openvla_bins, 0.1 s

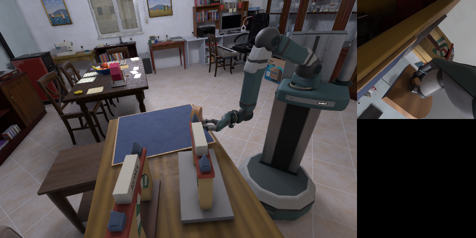R 124 21 886, -95 -12 27, -29 54 -79, 4, tips 15 37 123, 24 58 125, 6 55 123. Base. Camera 589, -9 -84 -53

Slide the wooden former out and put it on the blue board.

124 130 132 128 129 129 0 128 128 128 128 128 128 128 128 128 128 128 128
